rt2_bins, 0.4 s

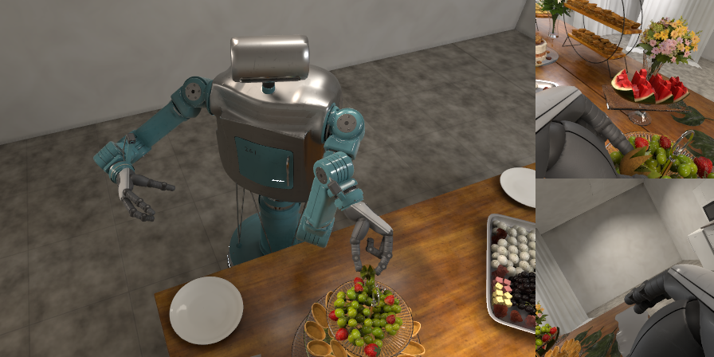R 537 -119 300, -10 97 -23, 96 15 22, 96, tips 15 -12 123, 21 106 124, 4 106 125. L 545 404 318, 79 14 -60, 23 -97 9, 13, tips 14 -26 124, 15 -65 125, 7 -44 64. Camera 1093 399 1077, -66 -27 -70, -38 92 0

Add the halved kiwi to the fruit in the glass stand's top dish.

0 128 128 128 128 128 128 0 128 128 128 128 128 128 128 128 128 142 138 118 124 125 138 255 128 128 128 128 128 128 128 128 128
